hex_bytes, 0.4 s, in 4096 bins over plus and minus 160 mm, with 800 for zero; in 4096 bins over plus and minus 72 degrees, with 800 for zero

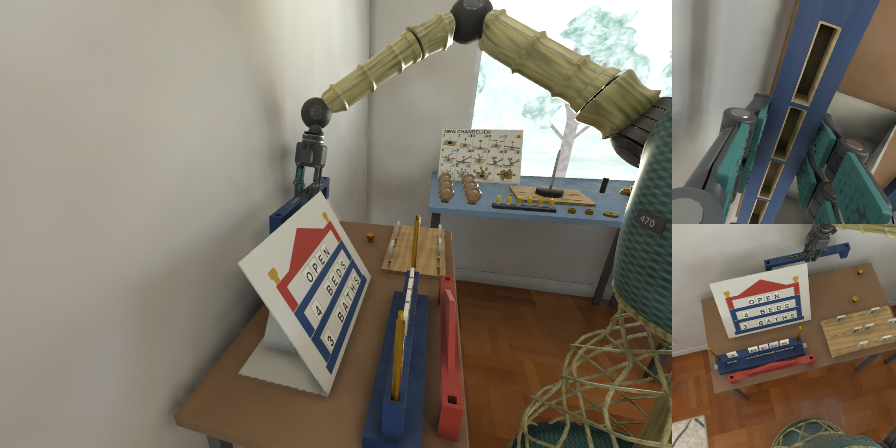R -94 287 916, -16 97 -16, 95 11 -28, 32. Camera 515, -1 39 92, 100 2 0

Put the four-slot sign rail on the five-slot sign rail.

59D7D241B7F37FD804FF8
